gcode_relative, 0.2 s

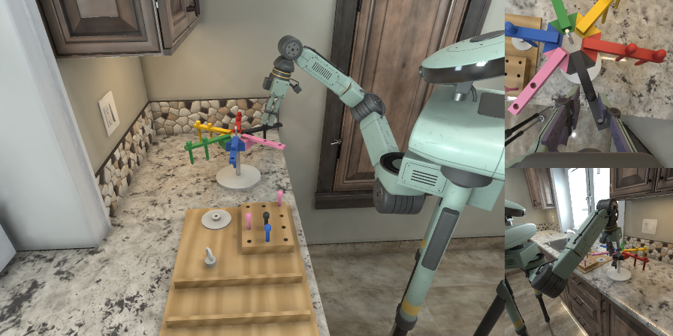R 705 -52 223, 22 22 -95, 68 -73 -1, 30. Base. Camera 146 832 654, 49 -70 -52, -82 -57 -2

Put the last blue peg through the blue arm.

G91 G1 X-18.6 Y29.2 Z11.3 A0.1 B0.0 C1.0 S30.5
